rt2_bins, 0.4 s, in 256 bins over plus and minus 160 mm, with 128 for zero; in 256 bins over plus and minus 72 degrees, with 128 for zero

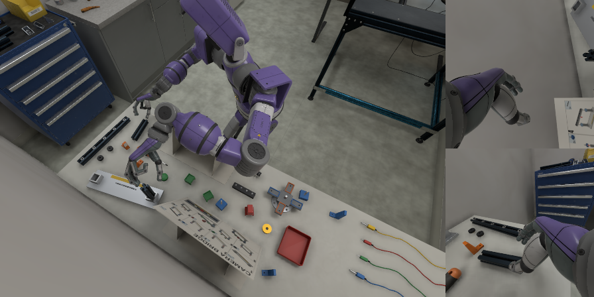R 501 -283 74, 50 45 -74, 67 -75 -1, 52, tips 15 13 124, 24 80 125, 6 80 125, -10 40 66. L 576 298 398, 23 72 -65, -96 27 -4, 54, tips 14 -13 124, 24 -81 125, 6 -81 125, -10 -40 66. Base. Camera 511 663 1063, -26 -45 -85, -87 50 1

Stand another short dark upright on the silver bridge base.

0 128 129 124 128 128 128 134 128 132 128 128 126 128 128 125 128 128 128 128 128 128 128 128 128 128 113 128 128 128 128 128 128 128 128 128 128 128 128 128 128 128
